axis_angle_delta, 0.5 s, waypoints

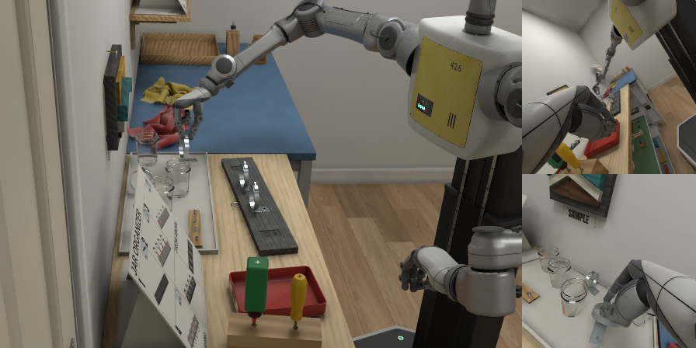R 585 -541 151, 18 31 -93, 98 -16 13, 1, tips 16 37 134, 17 60 135, 7 49 68, -11 47 60. L 430 370 194, -3 -47 -88, 6 88 -47, 0, tips 19 -53 132, 24 -61 136, 6 -49 132, -11 -55 131. Camera 1207 1177 968, -41 -79 -46, -90 43 6

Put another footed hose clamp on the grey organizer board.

right position: -11.6 1.6 -0.2; rotation: -0.74 0.62 -0.28 3.5; gripper: 0.0; thumb: 0.2 2.8 -1.2; index: 0.6 -2.8 -1.4; middle: 0.0 -0.1 0.0; ring: 0.0 -0.1 0.0
left position: 0.1 0.0 -0.1; gripper: 0.0; thumb: 0.2 -2.1 -1.1; index: -0.3 1.9 -0.8; middle: 0.0 0.2 -0.1; ring: 0.0 0.0 0.0
